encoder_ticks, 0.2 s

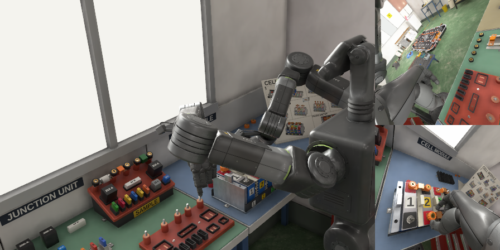R joints 114 -1 -101 115 85 -102 146, 339 31 996, 0 0 -100, 83 -56 0, 17, tips 15 24 124, 15 70 125, 7 43 74, -10 40 66, -21 39 59. L joints 138 49 -133 110 123 -112 -167, 328 331 1055, 0 0 -100, 82 -57 0, 20, tips 15 -22 124, 15 -71 126, 7 -43 74, -10 -40 66, -22 -39 59. Torso joints 288. Base. Camera -412 1020 1724, 68 -61 -41, -69 -72 -8
3346,2042,898,3360,3013,887,3712,17,15,24,124,15,70,125,7,43,74,-10,40,66,-21,39,59,3614,2609,534,3304,3444,774,151,20,15,-22,124,15,-71,126,7,-43,74,-10,-40,66,-22,-39,59,288,0,0,2048

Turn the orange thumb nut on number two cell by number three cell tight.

3349,2109,896,3447,2901,974,3529,3,15,35,124,16,59,125,6,44,73,-10,40,66,-21,40,59,3614,2608,534,3304,3445,774,152,20,15,-22,124,15,-72,126,7,-43,74,-10,-40,66,-21,-39,59,288,0,0,2048
